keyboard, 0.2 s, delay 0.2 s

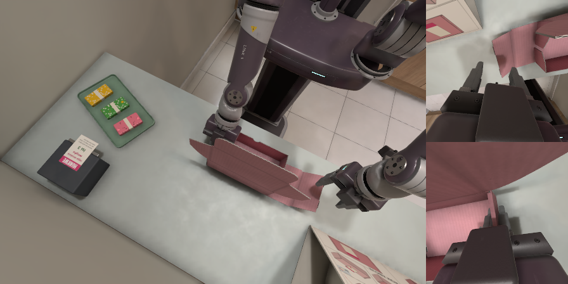R 40 618 200, -23 87 -44, -89 0 46, 11. L 347 525 69, 0 100 0, -62 0 78, 60. Base. Camera 1488, 6 93 36, 100 -7 0

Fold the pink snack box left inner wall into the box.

R> x1 L> d12 f1 s7 q8
